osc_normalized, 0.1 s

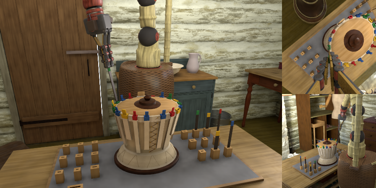R 394 -399 424, 13 15 -98, 77 61 20, 2. Base. Camera 1141 -642 551, -84 44 -32, 47 88 0

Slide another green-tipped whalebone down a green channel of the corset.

[0.000, 0.000, -0.015, 0.000, 0.000, 0.000, 1.00, 0.000, 0.000, 0.000]
